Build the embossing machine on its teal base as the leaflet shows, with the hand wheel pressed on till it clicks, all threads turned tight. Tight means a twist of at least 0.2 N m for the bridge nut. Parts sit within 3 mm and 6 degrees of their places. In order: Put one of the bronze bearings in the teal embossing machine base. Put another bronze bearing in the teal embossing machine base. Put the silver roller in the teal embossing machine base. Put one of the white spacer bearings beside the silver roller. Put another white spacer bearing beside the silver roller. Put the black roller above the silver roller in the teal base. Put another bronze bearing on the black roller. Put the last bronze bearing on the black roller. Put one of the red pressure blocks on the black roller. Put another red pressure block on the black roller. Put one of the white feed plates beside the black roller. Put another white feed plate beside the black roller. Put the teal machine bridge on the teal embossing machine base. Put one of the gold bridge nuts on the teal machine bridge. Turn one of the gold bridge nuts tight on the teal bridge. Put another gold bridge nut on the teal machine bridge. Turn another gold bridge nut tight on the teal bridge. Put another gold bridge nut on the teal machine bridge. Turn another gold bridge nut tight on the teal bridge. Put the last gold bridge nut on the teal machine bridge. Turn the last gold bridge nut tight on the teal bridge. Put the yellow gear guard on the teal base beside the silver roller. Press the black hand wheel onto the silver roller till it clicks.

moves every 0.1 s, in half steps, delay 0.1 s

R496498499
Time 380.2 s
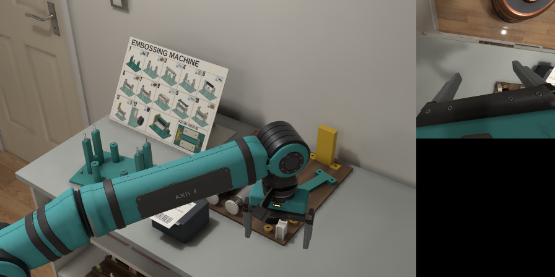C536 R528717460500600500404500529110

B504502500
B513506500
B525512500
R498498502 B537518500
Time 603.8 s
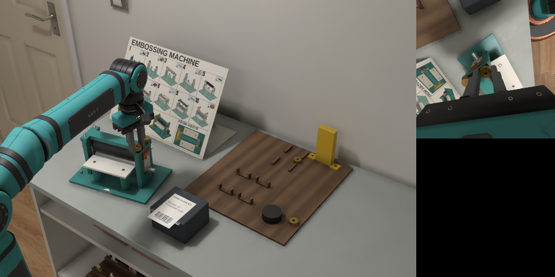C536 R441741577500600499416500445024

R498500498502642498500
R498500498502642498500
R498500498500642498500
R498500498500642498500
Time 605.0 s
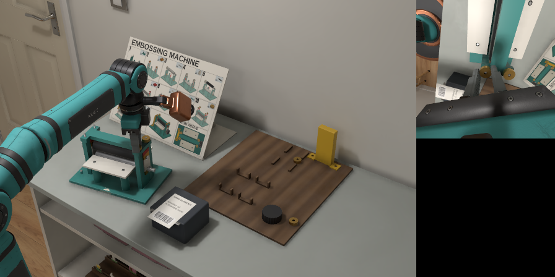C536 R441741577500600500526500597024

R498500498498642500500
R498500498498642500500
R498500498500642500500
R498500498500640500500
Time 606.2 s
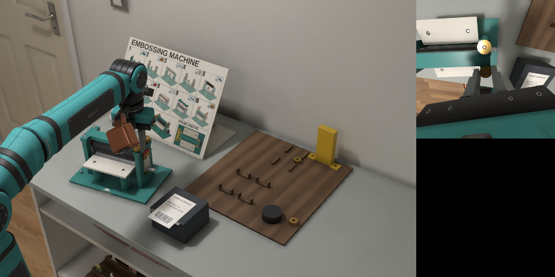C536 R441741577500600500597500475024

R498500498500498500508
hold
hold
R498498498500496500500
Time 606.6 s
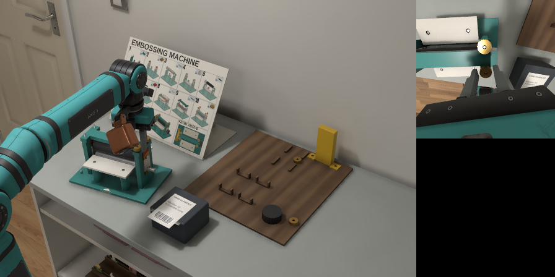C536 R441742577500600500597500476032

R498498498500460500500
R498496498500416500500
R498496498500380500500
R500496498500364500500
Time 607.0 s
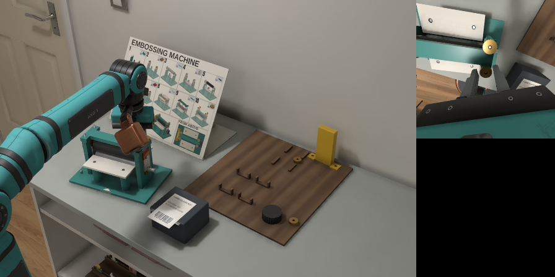C536 R441741577500600500599500512032

R500498498500360500500
R500498500500358500500
R498498500500358500500
R498498498500358500500
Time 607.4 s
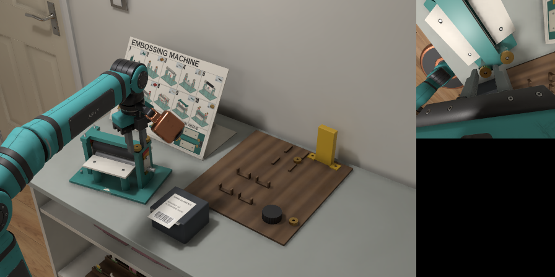C536 R441741577499600500560501580032

R498498498500358500500
R498498498502358500500
R498498498502358500500
R498498498502358500500
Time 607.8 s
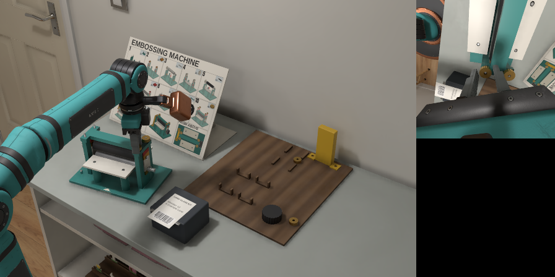C536 R441741577500600499484501599032

R498496498502358500500
R498498498502358500500
R500498498500358500500
R500498498500358500500
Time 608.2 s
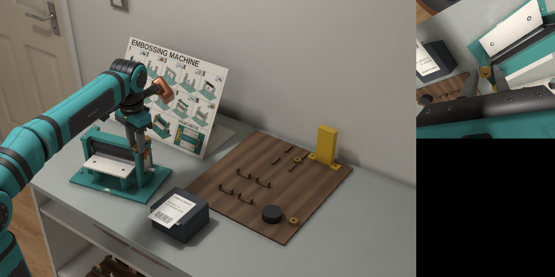C536 R441741577500600499424500565032

R500498498500358500500
R498498498500358502500
R498498498500358502500
R500498498500358502500
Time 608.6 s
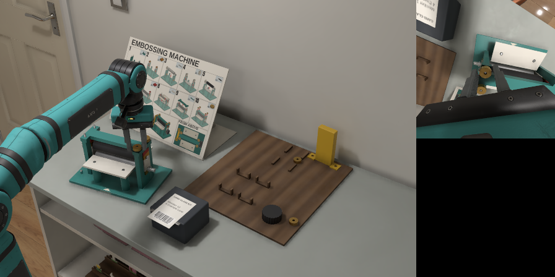C536 R441741577501600499402501479032

R500498498500358502500
R500498498500358502500
R498498500500358502500
R498498500500360500500
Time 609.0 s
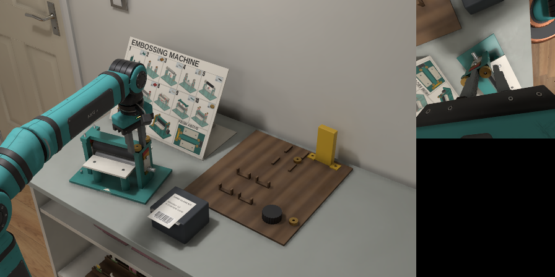C536 R441741577501600500448500415032

R498498500500390500500
R498498498500434500500
hold
R500498498
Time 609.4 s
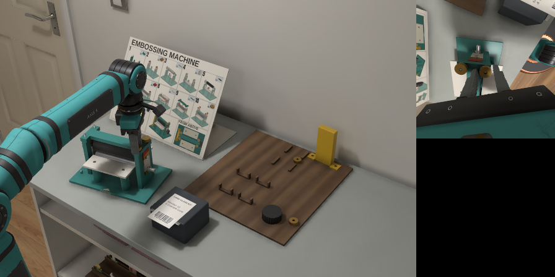C536 R441741577501600501494501400032

hold
hold
R498498498500500500468
hold
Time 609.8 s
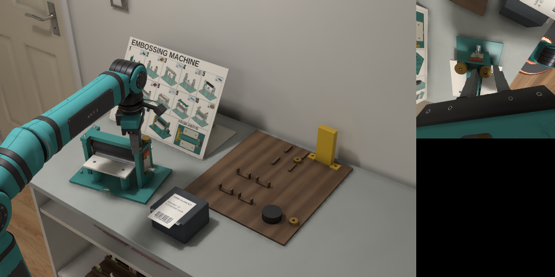C536 R441741577500600500494500400024

hold
hold
R498498498500514500500
R498498498500554500500
R498498498500596500500
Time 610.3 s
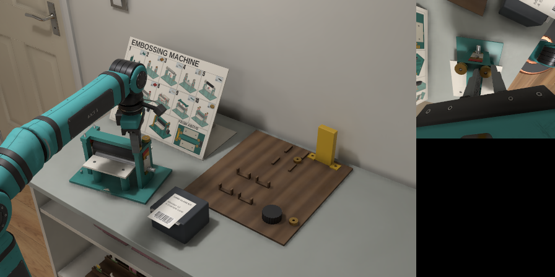C536 R441741577501600500486500401024

R498498498500626500500
R498498498500638500500
R498498498500642500500
R498498498500642500500
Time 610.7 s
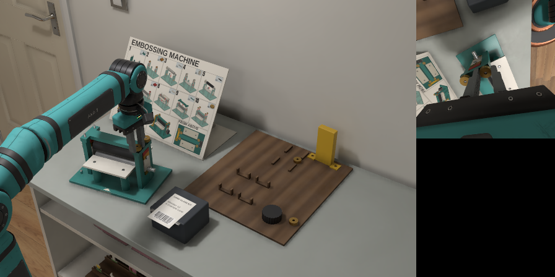C536 R441741577500600500429500429024

R498498498500642500500
R498498498500642498500
R498498498500642498500
R498498498500642498500
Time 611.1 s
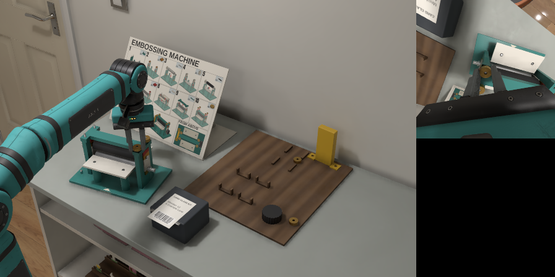C536 R441741577500600499401500512024

R498498498500642498500
R498498498500642498500
R498498498500642498500
R498498498500642498500
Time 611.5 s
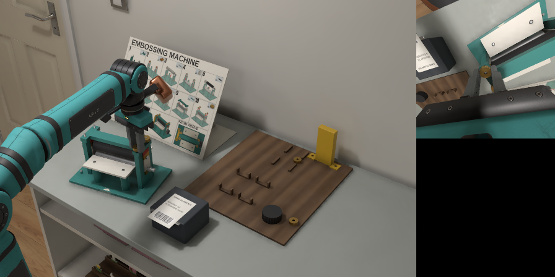C536 R441741577500600500440500580024

R498498498498642498500
R498498498498642500500
R498498498500642500500
R498498498500642500500
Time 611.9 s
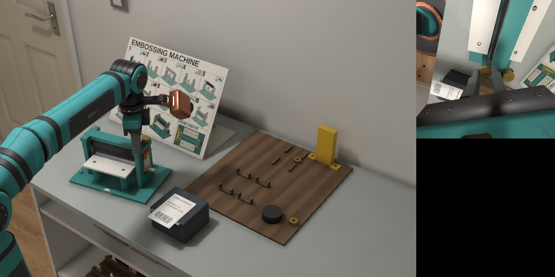C536 R441741577500600500517500599024

R498498498500642500500
R498498498500642500500
R498498498500642500500
R498498498498642500500
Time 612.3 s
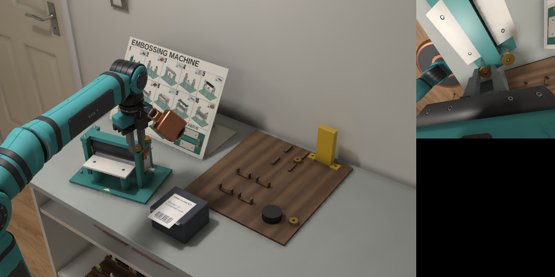C536 R441741577500600501583500556024

R498498498500642500500
R498498498500634500500
R498498498500598500500
hold
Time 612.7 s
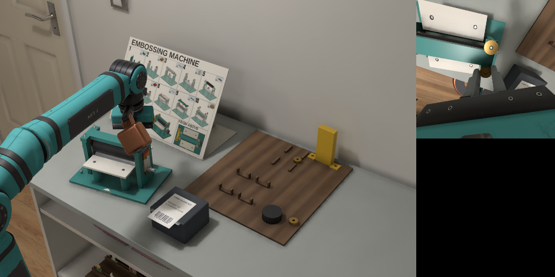C536 R441742577501600501599500484024

hold
hold
hold
hold
R498498498500500502510
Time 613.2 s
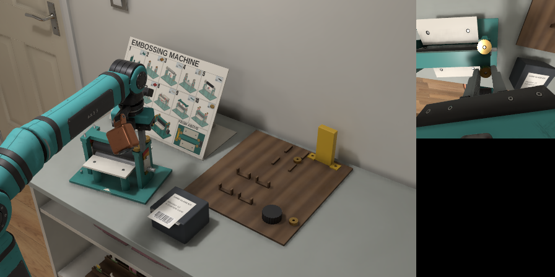C536 R441742577501600500597500476024

R498498498500500502508
hold
hold
R498498500500476500500
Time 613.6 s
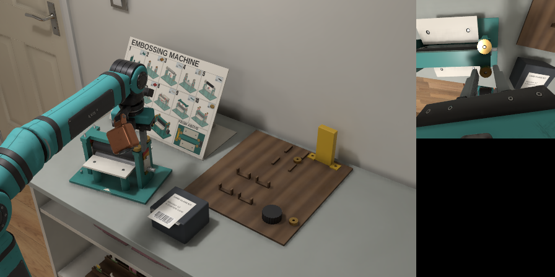C536 R441742577500600500597500476032

R498498498500434500500
R498498498500392500500
R500498498500370500500
R500498498500360500500
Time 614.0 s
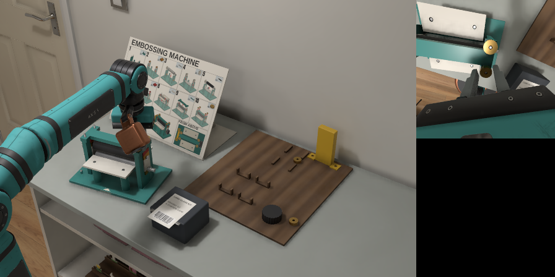C536 R441742577499600500599501514032

R498498498500358498500
R498498498500358498500
R498496498502358500500
R498498498502358500500
